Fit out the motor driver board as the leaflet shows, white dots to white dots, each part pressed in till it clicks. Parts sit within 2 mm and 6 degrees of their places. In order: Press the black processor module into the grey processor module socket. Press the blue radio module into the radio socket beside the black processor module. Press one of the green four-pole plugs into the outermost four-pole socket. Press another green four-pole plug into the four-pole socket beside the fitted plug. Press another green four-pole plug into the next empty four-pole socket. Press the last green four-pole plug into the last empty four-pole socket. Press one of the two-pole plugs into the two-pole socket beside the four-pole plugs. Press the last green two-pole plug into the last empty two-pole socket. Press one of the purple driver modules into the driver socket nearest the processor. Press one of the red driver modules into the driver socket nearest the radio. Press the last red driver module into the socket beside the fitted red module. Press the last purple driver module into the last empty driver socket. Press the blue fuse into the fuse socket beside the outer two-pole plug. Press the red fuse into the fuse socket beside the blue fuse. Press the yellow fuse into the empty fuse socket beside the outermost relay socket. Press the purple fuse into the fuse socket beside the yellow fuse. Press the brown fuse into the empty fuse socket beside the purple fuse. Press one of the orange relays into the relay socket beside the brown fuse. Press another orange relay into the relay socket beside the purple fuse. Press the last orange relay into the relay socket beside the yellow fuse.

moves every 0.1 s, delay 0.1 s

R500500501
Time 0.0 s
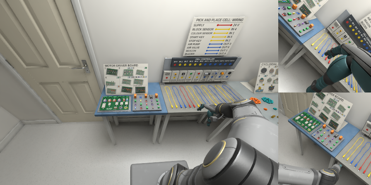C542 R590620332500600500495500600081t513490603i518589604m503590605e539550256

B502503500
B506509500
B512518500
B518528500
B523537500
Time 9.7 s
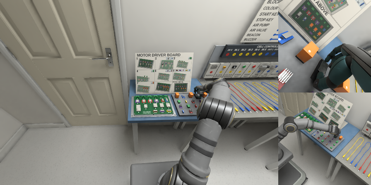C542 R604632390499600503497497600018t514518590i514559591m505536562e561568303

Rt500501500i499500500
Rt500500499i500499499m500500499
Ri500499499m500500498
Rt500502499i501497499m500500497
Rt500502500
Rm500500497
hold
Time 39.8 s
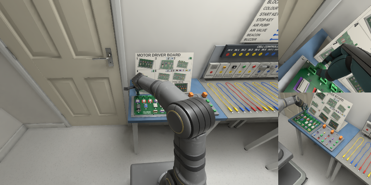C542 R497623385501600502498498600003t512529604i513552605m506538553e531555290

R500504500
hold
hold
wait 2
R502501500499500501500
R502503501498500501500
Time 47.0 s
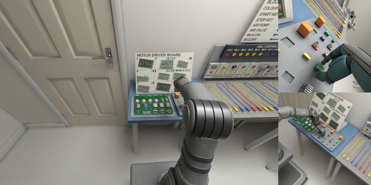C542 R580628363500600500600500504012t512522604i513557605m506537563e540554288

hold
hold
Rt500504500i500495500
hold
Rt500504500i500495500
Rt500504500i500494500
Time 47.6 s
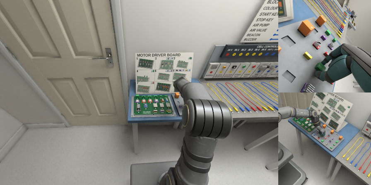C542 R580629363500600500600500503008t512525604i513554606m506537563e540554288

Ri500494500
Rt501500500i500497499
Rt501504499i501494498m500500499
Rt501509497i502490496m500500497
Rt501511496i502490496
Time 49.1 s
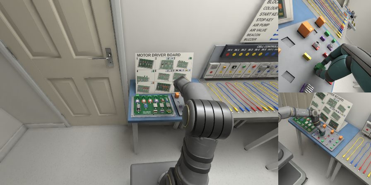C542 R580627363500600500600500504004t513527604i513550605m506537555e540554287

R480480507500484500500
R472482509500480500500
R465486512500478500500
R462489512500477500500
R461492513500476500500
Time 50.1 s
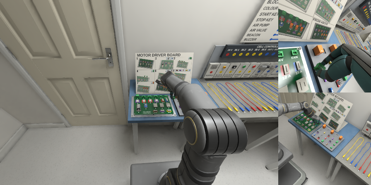C542 R553617372501600500580499560004t513527604i513550605m506537553e537550278

R460498513501477500500
R460499513500476501500
R461500513500476501500
R461501513500476500500
R460501513500476500500
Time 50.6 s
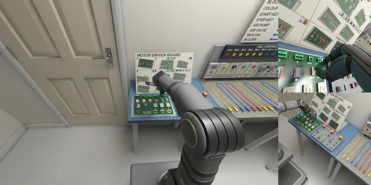C542 R536617377501600500555499583004t513527604i513550605m506537553e536551278

R460502513500476500500
R460503513501476501500
R461505513501477501500
R462505513501477500500
R463508512500477500500
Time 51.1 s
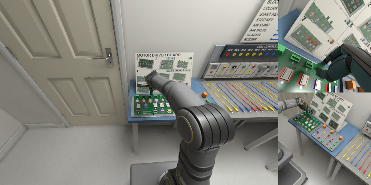C542 R519618382501600501524499597004t513527604i513550605m506537553e534551281

R467510511500479500500
R474513509500482501500
R483513506500487501500
R492513502
R498509500500497500500
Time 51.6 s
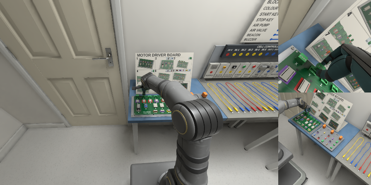C542 R508623386500600501497499600004t513527604i513550605m506537553e534554287

hold
hold
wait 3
R501501501498501500500
R501502502497502499500
R501504502497502499500
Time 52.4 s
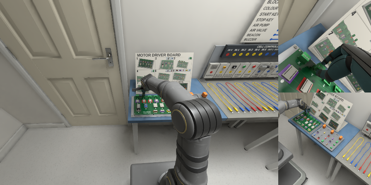C542 R507625386501600501496499600004t513527604i513550605m506537553e534554288

R501505501
hold
hold
hold
R500505500t502514496i502485495m500501500
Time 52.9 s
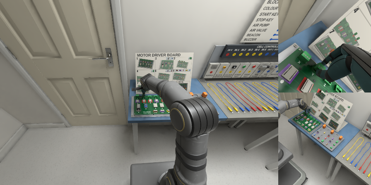C542 R506627383501600498498502600004t513527604i513550605m506537553e531556286

R500509500t504525489i505475488m500500501
R500511500499500500500t506536480i508465478
R501512500m499500500
R501511500
R500511500m500501499
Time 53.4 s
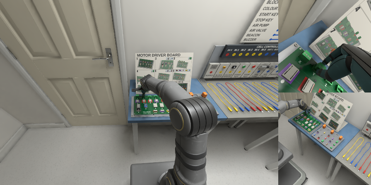C542 R506629383501600498498502600002t513529604i513549605m505537554e531556287

R500509500
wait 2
R500504500
R500501500t504528487i506473485
R500500500t501510497i502490497
R500500500t500499500i500501500
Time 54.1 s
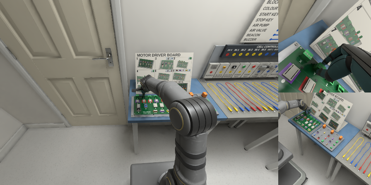C542 R506629383501600498498502600003t513528604i513549605m506538553e531556287

Rt500499500i500501500
Rt500498500i499501500
Rt500498500i499501500
Rt501495500i500505500m500500501
Rt500496500i500506499m500501503
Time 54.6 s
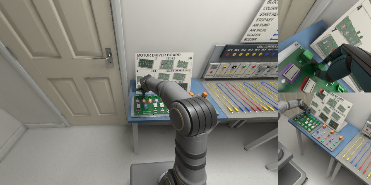C542 R507628386502600497498503600008t513525604i513552606m506538553e533555290

Ri500504499m500500504
R501498500i500502500m500499507
R501494500
R502487500500502500500m499499502
R506480498500507500500i500499500m499500502
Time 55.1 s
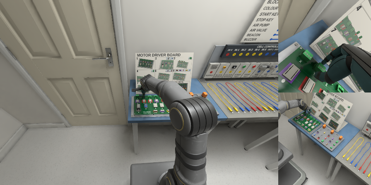C542 R508627386502600497498503600013t513522604i513557605m506537560e533555290

R513474495501512500500
R525474491501517500500m500500502
R535476487500521500500
R543481484500523500500
R546485482500523500500m500500501
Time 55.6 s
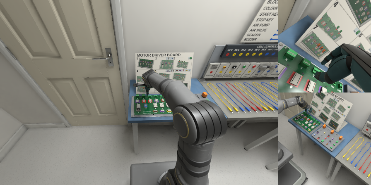C542 R516617383501600498519502598013t513522604i513557605m505537562e534553285

R547489482500523499500
R548492482500523499500
R548494482500524499500
R548496481500524500500
R549497481500524500500
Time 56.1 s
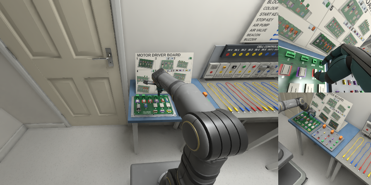C542 R536613375500600499550501586013t513522604i513557605m505537562e536550277

R548498482500523500500
R549499482500523500500
R548500482500523499500
R548502481500524499500
R548503481500524499500
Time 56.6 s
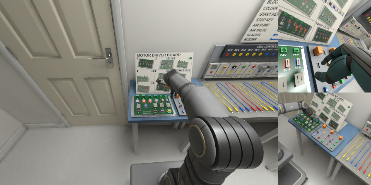C542 R554614364500600499576501564013t513522604i513557605m505537562e536550269

R548504482500524500500
R548504482500523500500
R548505482500523500500
R548507481500523499500
R547509482500523499500
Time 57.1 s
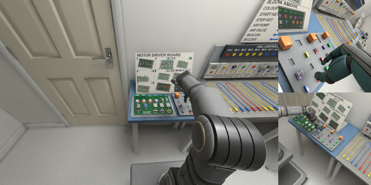C542 R574616356499600499594501535013t513522604i513557605m505537562e537550269

R545512483500523499500
R538515486500520500500
R529517489500517500500
R517517493
R508515497
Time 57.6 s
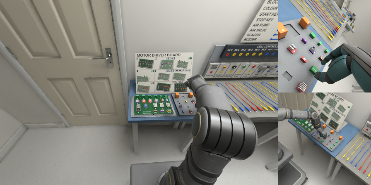C542 R592620354499600500600501506013t513522604i513557605m505537562e541551278

R502510500
hold
hold
hold
R500505500
R500510500501501500500
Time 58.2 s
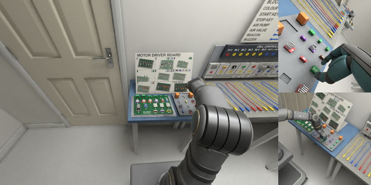C542 R593624353500600500600500504013t513522604i513557605m505537562e542551280

R500514500
R500514501
R500511501500500500500
R500507501
R500504500
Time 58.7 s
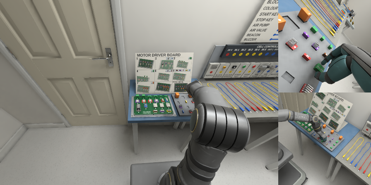C542 R592630349500600501600500503013t513522604i513557605m505537562e540553278

hold
hold
Rt500502500i500497500
Rt500504500i500495500
hold
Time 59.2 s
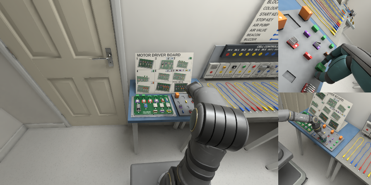C542 R593629353500600501600500503011t513522604i513556605m505537562e542552282

Rt500503500i500495500
Rt500503500i500495500
Ri501495500
Rt500499500i500498499
Rt500503499i501494498m500500499
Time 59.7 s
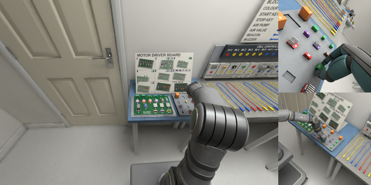C542 R593629353500600501600500503006t513526604i513551606m505537563e542552282

Rt500507498i501491497m500500497
Rt501511497i502489496
Rm500500497
Rm500500497
hold
Rm500500497
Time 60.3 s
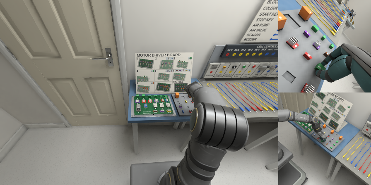C542 R593629353500600501600500503004t513526604i513549605m505537558e542552282

hold
hold
R500494500m500500498
R499489501500499500500
R495482503500495500500
R489479505500490500500m500500498
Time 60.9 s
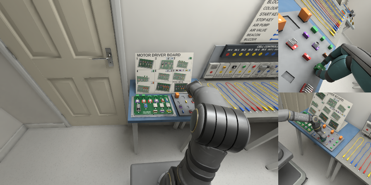C542 R593627353500600501600500505004t513526604i514549605m505537555e542551280

R480478510500484500500
R471481513500480500500
R464485517500478500500
R461488518500477500500
R460491519500476500500
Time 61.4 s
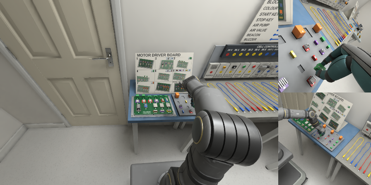C542 R581620354500600500596500528004t513526604i514549605m505537553e538551272

R460493519500476500500
R459495519500476500500
R459496519500477500500
R459497519500477500500
R460498519501477500500
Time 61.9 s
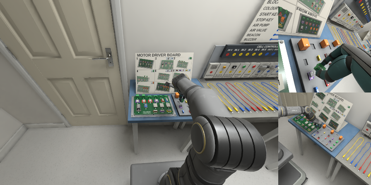C542 R564618362500600500581500559004t513526604i514549605m505537553e537550269

R460499519501476500500
R460499518501476500500
R459500519500476500500
R459500519500476500500
R459501519500476501500
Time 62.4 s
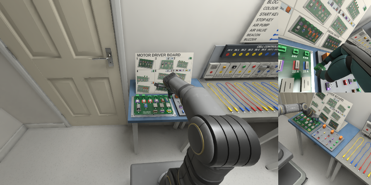C542 R547617370501600501556499583004t513526604i514549605m505537553e536551270

R460502519500476501500
R460503519500477501500
R460505519501477500500
R460507519501477500500t502510497i501490497m500501499
R461509518501477500500
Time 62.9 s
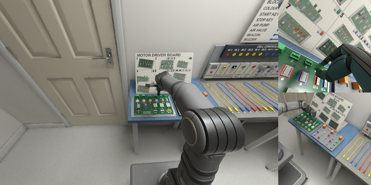C542 R531618381500600501525499597004t513526604i514549605m505537553e536551279

R466511516500479500500
R473513513500482501500
R483515508500487501500
R492514504
hold
